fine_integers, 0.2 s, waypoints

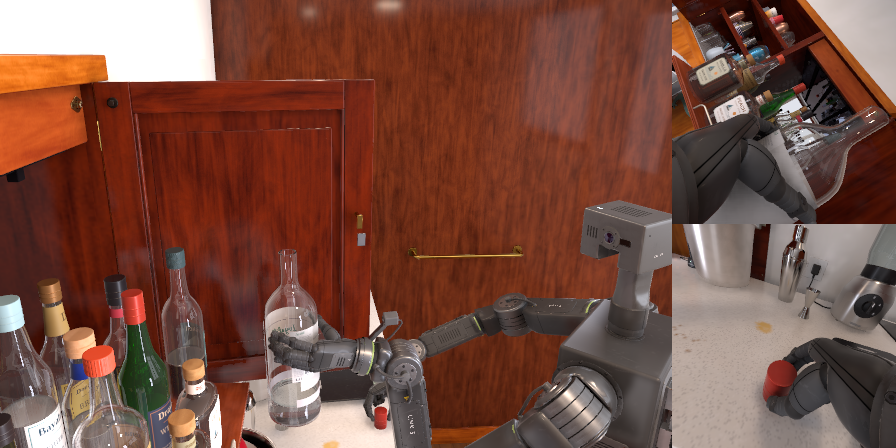R 591 53 937, -29 34 -90, 77 64 0, 31, tips 12 19 104, 19 63 105, 5 62 105, -8 36 47, -19 35 43. L 478 478 1435, 95 10 31, 10 -99 0, 81, tips 12 15 102, 16 -87 104, 2 -87 106, -12 -86 103, -25 -90 85. Camera -124 1041 1888, 63 -71 -31, -75 -67 0
59078,5275,93700,-11476,-24590,-2621,3112,1220,1889,10441,1940,6277,10549,487,6244,10522,-817,3637,4688,-1855,3520,4276,47786,47754,143539,-17997,-914,-24711,8060,1170,1456,10163,1615,-8704,10428,202,-8676,10613,-1157,-8640,10322,-2506,-8994,8451

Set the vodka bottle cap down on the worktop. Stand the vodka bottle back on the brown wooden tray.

59014,5228,93724,-11477,-24594,-2633,3255,1120,1789,10441,1949,6365,10544,487,6444,10522,-822,3647,4662,-1831,3526,4287,48944,52680,148623,-17090,-2472,-23572,7388,1644,-2040,10650,1683,-6723,10694,333,-7775,10704,-1054,-7970,10442,-2514,-8780,8592
